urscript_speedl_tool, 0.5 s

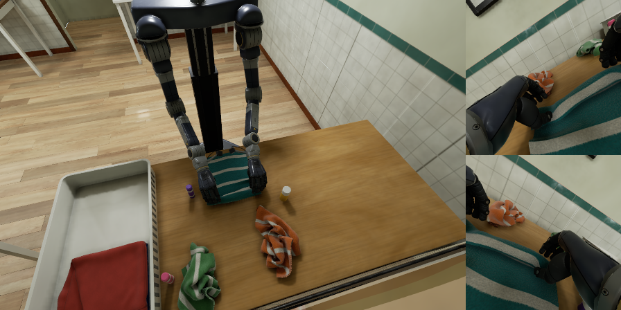R -83 900 419, 30 83 -46, 22 -53 -82, 31, tips 15 23 125, 21 70 126, 4 68 125, -12 68 121, -28 70 109. L 86 898 463, -3 83 -55, -23 53 82, 30, tips 15 -25 124, 21 -70 125, 4 -70 125, -12 -68 122, -28 -69 109. Base. Camera 1733, -1 80 59, 100 1 0

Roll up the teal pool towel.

speedl(in_tool([0.002, -0.011, -0.014, 0.56, 0.00, 0.10]), a=5) # right
rq_move(176) # right
set_thumb([0.000, 0.005, -0.001]) # right
set_index([0.000, 0.000, 0.000]) # right
set_middle([0.000, 0.000, 0.000]) # right
set_ring([0.000, 0.000, 0.000]) # right
set_little([0.000, 0.000, 0.000]) # right
speedl(in_tool([0.004, 0.011, -0.014, -0.55, 0.00, -0.09]), a=5) # left
rq_move(164) # left
set_thumb([0.000, 0.000, 0.000]) # left
set_index([0.000, 0.002, 0.000]) # left
set_middle([0.000, 0.000, 0.000]) # left
set_ring([0.000, 0.000, 0.000]) # left
set_little([0.000, 0.000, 0.000]) # left
set_base([0.000, 0.000, 0.000])
